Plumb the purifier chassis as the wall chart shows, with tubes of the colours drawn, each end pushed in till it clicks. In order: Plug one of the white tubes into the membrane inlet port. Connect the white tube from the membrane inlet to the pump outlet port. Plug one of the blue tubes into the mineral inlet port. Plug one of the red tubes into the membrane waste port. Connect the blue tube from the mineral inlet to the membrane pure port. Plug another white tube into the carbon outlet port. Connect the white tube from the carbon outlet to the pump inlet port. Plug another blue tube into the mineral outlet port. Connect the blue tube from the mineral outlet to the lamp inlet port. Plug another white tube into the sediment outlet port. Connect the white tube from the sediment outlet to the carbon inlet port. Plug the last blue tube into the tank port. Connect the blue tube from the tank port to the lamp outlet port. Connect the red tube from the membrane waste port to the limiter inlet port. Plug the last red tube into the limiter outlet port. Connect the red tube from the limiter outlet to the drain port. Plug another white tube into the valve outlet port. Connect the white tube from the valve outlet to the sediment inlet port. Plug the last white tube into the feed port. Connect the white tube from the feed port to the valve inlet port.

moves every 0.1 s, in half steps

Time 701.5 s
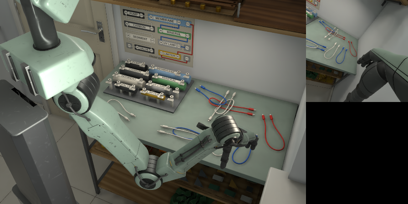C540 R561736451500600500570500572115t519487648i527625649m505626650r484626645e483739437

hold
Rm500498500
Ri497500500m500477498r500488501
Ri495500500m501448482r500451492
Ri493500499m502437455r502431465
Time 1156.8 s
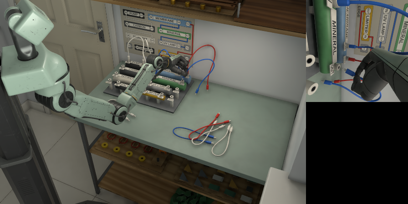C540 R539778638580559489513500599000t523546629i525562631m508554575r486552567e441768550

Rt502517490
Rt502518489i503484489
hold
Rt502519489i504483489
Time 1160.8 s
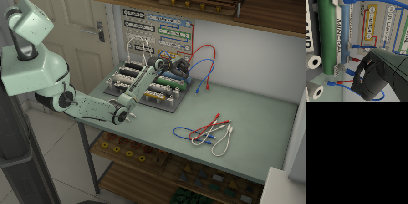C540 R540782638580559489513500599000t523546629i526563631m508554575r486552566e441768550

hold
hold
hold
hold
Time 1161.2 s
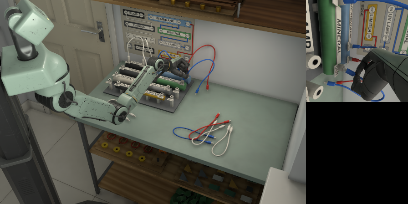C540 R540782638580559489513500599000t523546629i526563631m508554575r486552567e441768550

R494500500500500487500
R487500500501500477500
R485498501500498475500t501513492i502487492
R485500499498500474500t501516491i502485491
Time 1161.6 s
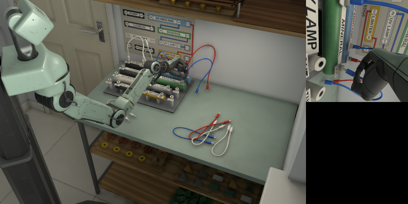C540 R538781639587548490512498599000t523546629i526562631m508554575r486552567e437772548

R485502499499500472500t502518489i503483489
R485502501501500473500t502520488i503481487
R485504499500500475500t503522486i504479485
R485504501500498477500t503524484i505478483
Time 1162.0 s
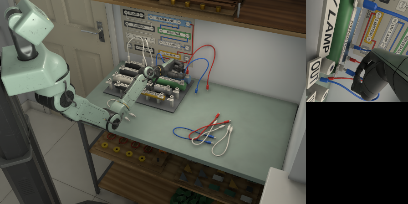C540 R536780638595531489512496599000t523547629i526562631m508554575r486552567e432776545

R489504501502496494500
R496504501503496516500i505478484
R498502499502498526500
R497502501502496526500t503522486i505480486
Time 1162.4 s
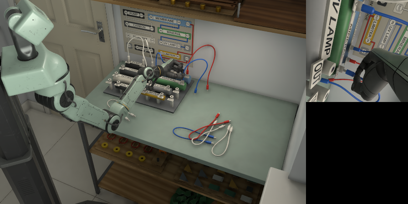C540 R534780638593537492511496599000t523547629i525562630m508554575r486552567e432776544

R497502503501496515500t503524485i505478484
R497502501
Rt503524484
hold
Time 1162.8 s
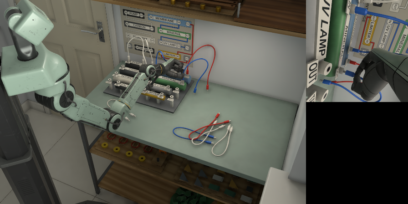C540 R534780639590543494509496599000t523547629i525562630m508554575r486552567e433775545

hold
hold
R497508501
R496514501
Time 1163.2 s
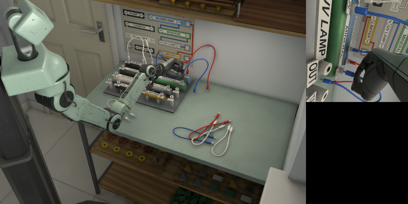C540 R534781639590543494509496599000t523547629i525562630m508554575r486552567e433775545

R496522501t503523485i505479485
R497530501m500500501r500499501
R502530501i505478484
R503532499t503524484
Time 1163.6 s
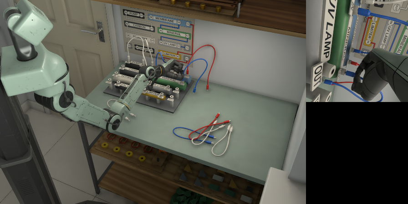C540 R534782639590542494509495599000t523547629i525562630m508554576r486552568e433776544

R500534500
R497528501
R494530500
hold
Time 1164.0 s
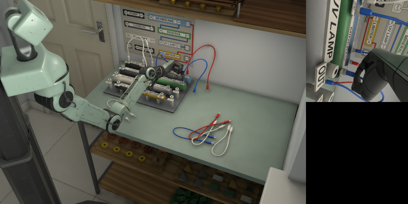C540 R534783639590542494509495599000t523547629i525562630m508554576r486551568e433776544

hold
R497528501
R497520501
R497512501
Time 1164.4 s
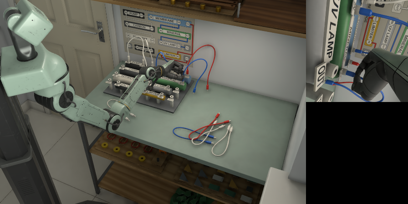C540 R534783639590543494509495599000t523547629i525562630m508554576r486551568e433776544

R497506501
R497502501
hold
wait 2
Rt502515490i503487490m500500502r500499502
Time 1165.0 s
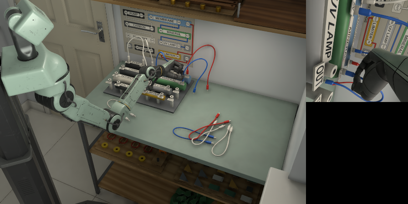C540 R534783639590543494509496599000t523547629i525562630m508554576r486551568e433776544

Rt500500497i500504497m500499504r500497507
Rt499487500i498516500m500498511r500499508
Rt500485501i498517500m500499507r500499507
Rt500486501i498513501r500499506
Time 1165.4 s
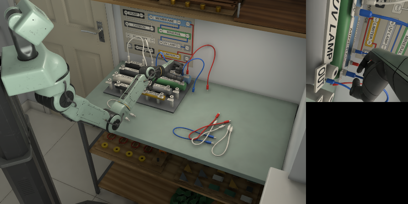C540 R533784639590543494509496600012t522534629i523579630m508553585r487549577e433776544

R500498500t500495500i499504500m499500504
R501498498t499500500
Rt500502500
hold
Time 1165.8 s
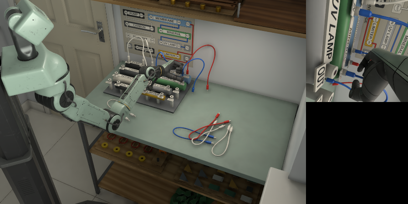C540 R534783639590543494509496599015t522532629i523581630m507552589r487548580e433776544

hold
R494498500
R487498500
R481496500
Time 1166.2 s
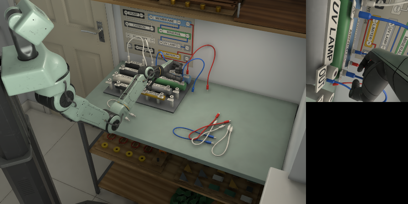C540 R532783639590543494509496599015t522533629i523581630m507552589r487548580e432776544

R475492500
R468486493499498502500
R467484486499496502500
R473484480499488502500
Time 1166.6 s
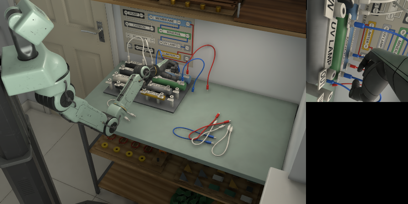C540 R525780637590544496506496600015t522533629i523581630m507552589r487548580e429779542

R481484476497480503500
R490486473496474505500
R495488473496472507500
R497490472496470507500
